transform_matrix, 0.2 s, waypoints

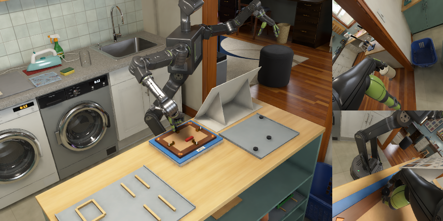R 110 -544 62, 0 0 -100, -2 100 0, 8, tips 14 31 124, 16 63 125, 7 43 71, -9 40 63, -21 39 57. L 508 338 331, 0 0 -100, -100 0 0, 96, tips 15 12 123, 21 -106 124, 4 -106 125, -13 -107 122, -28 -104 102. Base. Camera 629 -1969 1061, -32 80 -50, 94 34 -6
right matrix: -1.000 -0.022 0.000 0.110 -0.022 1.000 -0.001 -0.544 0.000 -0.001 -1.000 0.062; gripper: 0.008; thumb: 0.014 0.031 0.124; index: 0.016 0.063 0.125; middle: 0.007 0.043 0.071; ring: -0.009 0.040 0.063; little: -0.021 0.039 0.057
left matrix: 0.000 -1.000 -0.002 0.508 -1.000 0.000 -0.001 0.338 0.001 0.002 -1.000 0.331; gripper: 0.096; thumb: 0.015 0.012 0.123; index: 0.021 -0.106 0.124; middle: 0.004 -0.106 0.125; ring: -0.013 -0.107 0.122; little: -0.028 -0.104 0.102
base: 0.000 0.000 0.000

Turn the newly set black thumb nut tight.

right matrix: -0.915 0.403 -0.001 0.110 0.403 0.915 0.000 -0.545 0.001 -0.001 -1.000 0.062; gripper: 0.000; thumb: 0.016 0.047 0.119; index: 0.018 0.047 0.119; middle: 0.007 0.043 0.068; ring: -0.009 0.040 0.060; little: -0.020 0.040 0.055
left matrix: 0.000 -1.000 -0.003 0.507 -1.000 0.000 -0.001 0.338 0.001 0.003 -1.000 0.331
